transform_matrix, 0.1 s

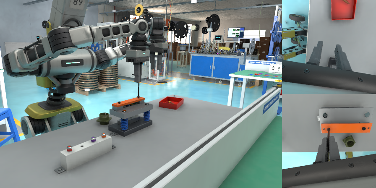R 452 89 992, 0 0 -100, 21 -98 0, 5. L 375 310 1021, 0 0 -100, 100 -1 0, 30. Base. Camera 1032 -566 1143, -63 74 -24, 75 66 2
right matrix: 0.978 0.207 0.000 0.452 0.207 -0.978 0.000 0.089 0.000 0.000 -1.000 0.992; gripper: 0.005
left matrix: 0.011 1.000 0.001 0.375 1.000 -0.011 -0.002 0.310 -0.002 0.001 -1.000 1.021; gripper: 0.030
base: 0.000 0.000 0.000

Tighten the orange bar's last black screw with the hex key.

right matrix: 1.000 -0.001 0.000 0.452 -0.001 -1.000 0.000 0.089 0.000 0.000 -1.000 0.991; gripper: 0.000
